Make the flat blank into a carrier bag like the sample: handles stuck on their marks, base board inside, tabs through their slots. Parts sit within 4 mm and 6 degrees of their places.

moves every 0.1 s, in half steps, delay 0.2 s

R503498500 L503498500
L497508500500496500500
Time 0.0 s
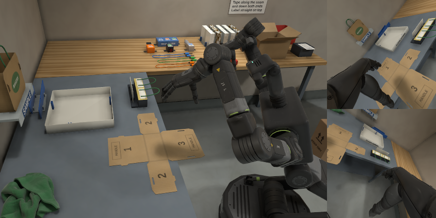C535 R578644540500600500402500520096t515488623i521606624m504606625r487607622l472604602e622633601 L522638453500600500598500480096t515512623i521394624m504394625r487393622l472396602e573639393

L487524501500492500500
L476548503500486503500
L466568504500478503500
L459582505500474503500
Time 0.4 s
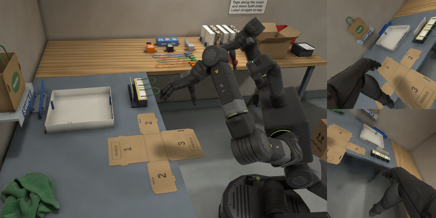C535 R579644540500600500402500520096t515488623i521606624m504606625r487607622l472604602e622633601 L520642453500600500599500483096t515512623i521394624m504394625r487393622l472396602e573639393

L454588506500472503500e483530496
L453592505500472503500e480530502
L453592505500472503500e478530506
L454592506500476503500e476534509
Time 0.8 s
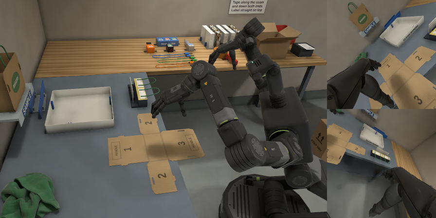C535 R578644540500600500402500520096t515488623i521606624m504606625r487607622l472604602e622633601 L511659454498600500600502502096t515512623i521394624m504394625r487393622l472396602e570645391

L454590506500480503500e477532510
L459588505500484503500e477534510
L463584504e480534508
L471568504
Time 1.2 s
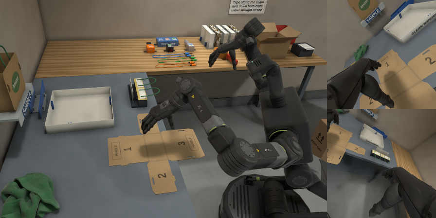C535 R579644540500600500402500520096t515488623i521606624m504606625r487607622l472604602e622633601 L501678455497600499598503518096t515512623i521394624m504394625r487393622l472396602e565652393

L480548502500498500500
L489528502
L496510501
hold
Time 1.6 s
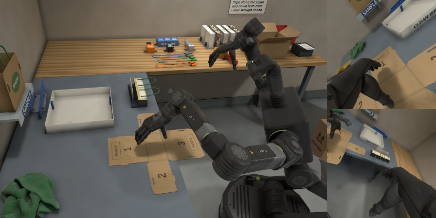C535 R579644540500600500402500520096t515488623i521606624m504606625r487607622l472604602e622633601 L495691456497600499598503521096t515512623i521394624m504394625r487393622l472396602e562657394

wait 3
L503496500
L504494499
hold
hold
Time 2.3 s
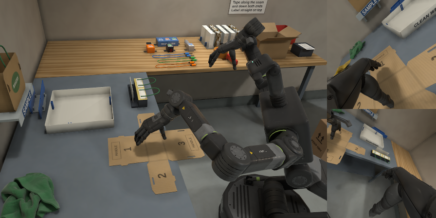C535 R579644540500600500402500520096t515488623i521606624m504606625r487607622l472604602e622633601 L495692456497600499598503521096t515512623i521394624m504394625r487393622l472396602e562658394

hold
L501518501
L501536501501502501500
L501546501
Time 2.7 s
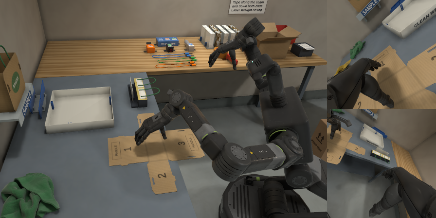C535 R579644540500600500402500520096t515488623i521606624m504606625r487607622l472604602e622633601 L495691456497600499598503521096t515512623i521394624m504394625r487393622l472396602e562658394

L501538501
L501528501499500501500
L500516500
L496506496
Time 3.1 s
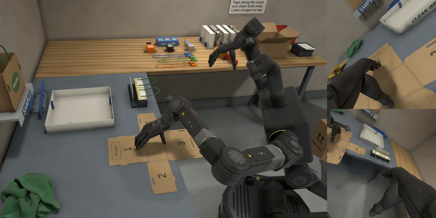C535 R578644540500600500402500520096t515488623i521606624m504606625r487607622l472604602e622633601 L495699456496600500598504520096t515512623i521394624m504394625r487393622l472396602e561662393

L488504490e500500500
L467504476500498500500e499502501
L448502464e497504503
L437502455500498500500t499495502
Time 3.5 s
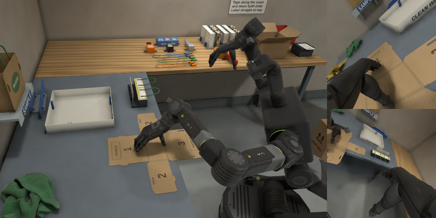C535 R579644540500600500402500520096t515488623i521606624m504606625r487607622l472604602e622633601 L494701456496600499598504520096t516515622i521394624m504394625r487393622l472396602e561663393

L436502453
L443502458499498501500t499495502
L453502467500496503500t499494502
L473502479
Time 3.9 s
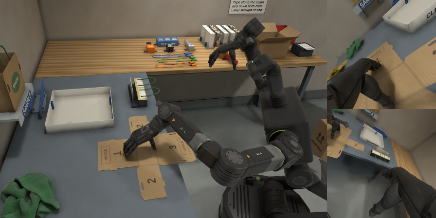C535 R579644540500600500402500520096t515488623i521606624m504606625r487607622l472604602e622633601 L483701448497600499598503521096t515515622i521394624m504393625r487393622l472396602e560664393

hold
Lt500493502
hold
Lt500493502
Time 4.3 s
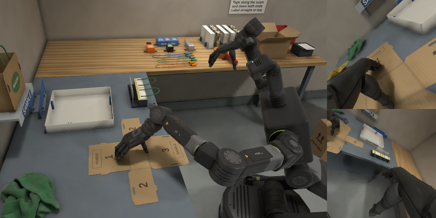C535 R579644540500600500402500520096t515488623i521606624m504606625r487607622l472604602e622633601 L476701444496600500597504523096t515514622i521394624m504393625r487393622l472396602e559665394

hold
Lt500493502
Ri499500500m500493500r500499500
Ri497500500m500467494r500480501l501492504
Ri495500500m501444473r501448487l503463506
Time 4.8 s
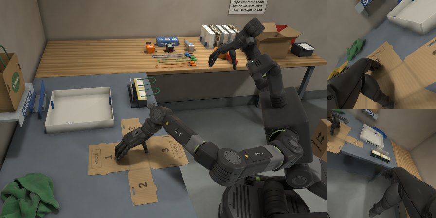C535 R579644540500600500402500520096t515488623i521606624m504606625r487607622l472604602e622633601 L476701444496600500597504523096t515513623i521394624m504394625r487393622l472396602e559665394

Ri495500500m502448456r502437457l507439486
Rm501471460r502457447l507445457
Rr502485460l504473453 Lt501493502
Rm501498493r501498486l501496471 Lt501492502
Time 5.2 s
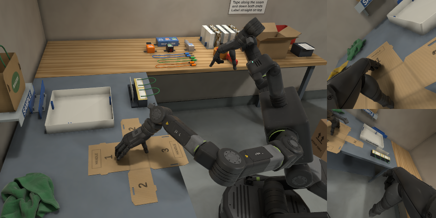C535 R579644540500600500402500520073t515488623i516605624m505547592r489545595l476553601e622633601 L476701444496600500597504523096t515513623i521394624m504394625r487393622l472396602e559665394

Rm501500494r500500498l500500493
Rr500500497l500500497
Rm500500497l500500498
Rr500500498 L500496500
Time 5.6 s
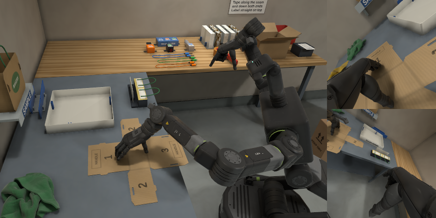C535 R579644540500600500402500520072t515488623i515605624m506544576r490540570l479538562e622633601 L476701444496600500597504523096t515512623i521394624m504394625r487393622l472396602e559665394

Rr500500499 L500480500
L500460500
L503436500t500501500
L503434500t499505499e502468514
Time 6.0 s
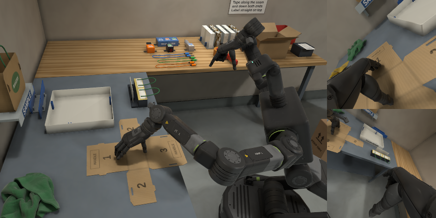C535 R578644540500600500402500520072t515488623i515605624m506544575r490540567l479539560e622633601 L476699444496600499597504523096t516506624i521394624m504394625r487393622l472396602e559664395

L503446500t499506499
L501466501
L501482501
Lt500501500
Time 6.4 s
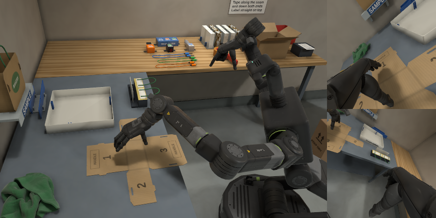C535 R579644540500600500402500520072t515488623i515605624m506544575r490540567l479539560e622633601 L476688444495600499597505523096t515511623i521394624m504394625r487393622l472396602e560659397

hold
hold
hold
hold
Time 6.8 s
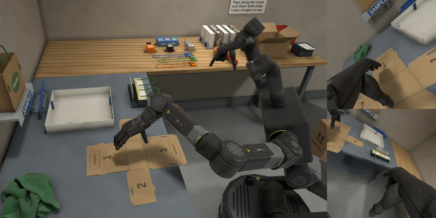C535 R579644540500600500402500520072t515488623i515605624m506544575r490540567l479539560e622633601 L476687444495600499597505523096t515512623i521394624m504394625r487393622l472396602e560658397

R503494500 L503494500
R506486500e490496498 L504482499e497504506
R507472499500500503500e487486498 L504466499e497500508
R509460498e492474497 L506454500500500503500e501488513
R509452498e496466496 L507448499e503478516
R506446500e496460493 L506442500e505472520
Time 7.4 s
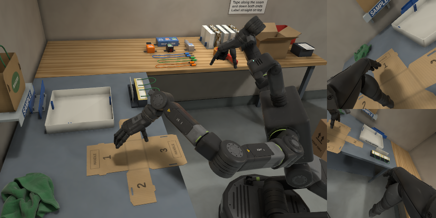C535 R579641540500600500402500520072t515488623i515605624m506544575r490540567l479539560e621632601 L476683443495600499597505523096t515512623i521394624m504394625r487393622l472396602e560658398

R503442500501500501500e498456491 L503440500e506466524
R503448500e503458494 L501448501e509462522
R501454499e504460496 L501454501e509462519
R500460500e506464497 L500460500e510464517
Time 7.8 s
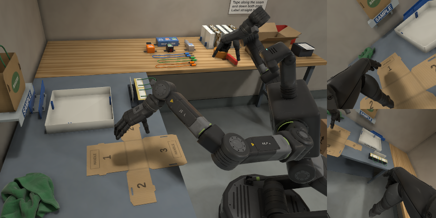C535 R580630539499600500402499520072t515488623i515605624m506544575r490540567l479539560e621623599 L477672443494600499597506523096t515512623i521394624m504394625r487393622l472396602e561652401

R500458500e506464497 L500458500e509464519
R501458501e506464497 L501458499e510464517
R503458500e507462496 L501456501e512462519
R503460500e509464498 L503460500e510464517
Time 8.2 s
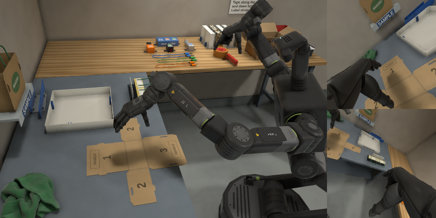C535 R580622539498600501402498520072t515488623i515605624m506544575r490540567l479539560e623615598 L477663443495600499597506523096t515512623i521394624m504394625r487393622l472396602e563644404

R500460500e504466496 L501462501e509466519
R500464500e503468497 L500464500e509466519
R500460500e504466496 L500460500e510462520
R503460500e506466497 L503460500e510464520
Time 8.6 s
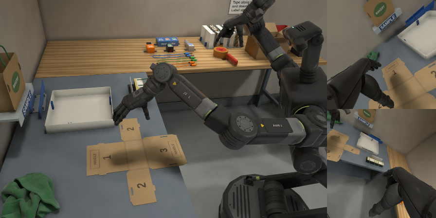C535 R580614539498600501402498520072t515488623i515605624m506544575r490540567l479539560e624608598 L477655443495600499597506523096t515512623i521394624m504394625r487393622l472396602e565636408

R503458500e504464496 L503456500e510462523
R500458500499500499500e504464496 L501458501e512458525
R499456501e503464494 L500458500e510456526
R499458501e502466496 L500462500e509460524
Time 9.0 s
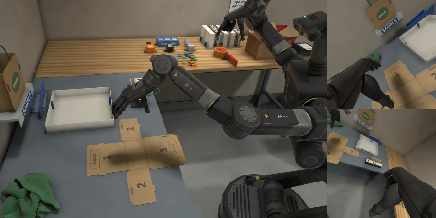C535 R580606539498600501402498520072t515488623i515605624m506544575r490540567l479539560e626601597 L477647443494600499597506523096t515512623i521394624m504394625r487393622l472396602e568628412

R500458500e500466494 L500460500e510458526
R500456500e499464493 L501456501500500500500e510454529
R500456500e499464493 L501456501e510454532
R500462500e499468496 L501466501e510458529
